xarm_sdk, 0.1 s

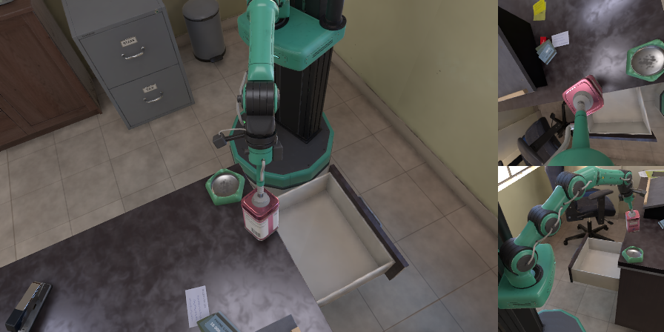R 575 461 924, 32 26 -91, -47 -79 -39, 0. Camera 804 737 1670, -32 -43 -84, -71 70 -8
arm.set_servo_cartesian([574.9, 461.2, 923.8, -156.7, -7.7, -34.2])
arm.set_gripper_position(0)

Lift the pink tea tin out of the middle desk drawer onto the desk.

arm.set_servo_cartesian([618.8, 461.6, 911.7, -154.5, -8.7, -33.2])
